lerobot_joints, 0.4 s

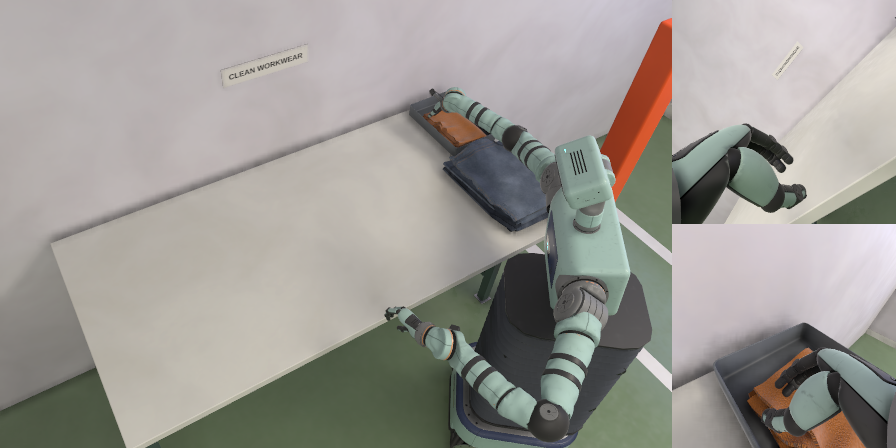R joints 31 71 2 40 55 -70 117, 452 -818 60, 54 -10 -83, -42 -89 -16, 26, tips 12 20 104, 18 59 105, 3 59 105. L joints 38 84 -39 121 55 -20 39, 520 228 133, 41 -30 -86, -70 51 -50, 26, tips 13 -20 104, 18 -59 106, 4 -59 105. Torso joints 211. Base. Camera 590 1148 1554, 8 -66 -75, -99 -15 3
{"right_j1.pos": 31.3, "right_j2.pos": 70.8, "right_j3.pos": 1.8, "right_j4.pos": 39.8, "right_j5.pos": 54.8, "right_j6.pos": -69.6, "right_j7.pos": 116.6, "right_grip.pos": 32, "right_thumb_x.pos": 12.3, "right_thumb_y.pos": 20.3, "right_thumb_z.pos": 104.3, "right_index_x.pos": 17.8, "right_index_y.pos": 58.6, "right_index_z.pos": 105.1, "right_middle_x.pos": 3.3, "right_middle_y.pos": 58.6, "right_middle_z.pos": 105.4, "left_j1.pos": 38.4, "left_j2.pos": 84.3, "left_j3.pos": -38.8, "left_j4.pos": 121.4, "left_j5.pos": 55.0, "left_j6.pos": -20.0, "left_j7.pos": 38.6, "left_grip.pos": 32, "left_thumb_x.pos": 12.7, "left_thumb_y.pos": -20.3, "left_thumb_z.pos": 104.3, "left_index_x.pos": 17.9, "left_index_y.pos": -59.0, "left_index_z.pos": 105.6, "left_middle_x.pos": 3.6, "left_middle_y.pos": -58.5, "left_middle_z.pos": 105.0, "t1.pos": 211.5, "forward.pos": 0.0, "left.pos": 0.0, "turn_left.pos": 0.0}

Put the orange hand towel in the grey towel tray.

{"right_j1.pos": 31.0, "right_j2.pos": 71.0, "right_j3.pos": 2.1, "right_j4.pos": 40.1, "right_j5.pos": 55.0, "right_j6.pos": -69.9, "right_j7.pos": 116.6, "right_grip.pos": 32, "right_thumb_x.pos": 12.2, "right_thumb_y.pos": 20.0, "right_thumb_z.pos": 104.5, "right_index_x.pos": 17.8, "right_index_y.pos": 58.3, "right_index_z.pos": 105.0, "right_middle_x.pos": 3.3, "right_middle_y.pos": 58.1, "right_middle_z.pos": 105.5, "left_j1.pos": 38.4, "left_j2.pos": 84.3, "left_j3.pos": -38.8, "left_j4.pos": 121.4, "left_j5.pos": 55.0, "left_j6.pos": -20.0, "left_j7.pos": 38.7, "left_grip.pos": 32, "left_thumb_x.pos": 12.8, "left_thumb_y.pos": -20.0, "left_thumb_z.pos": 104.3, "left_index_x.pos": 17.9, "left_index_y.pos": -59.1, "left_index_z.pos": 105.6, "left_middle_x.pos": 3.7, "left_middle_y.pos": -58.6, "left_middle_z.pos": 105.0, "t1.pos": 211.5, "forward.pos": 0.0, "left.pos": -0.1, "turn_left.pos": 0.0}
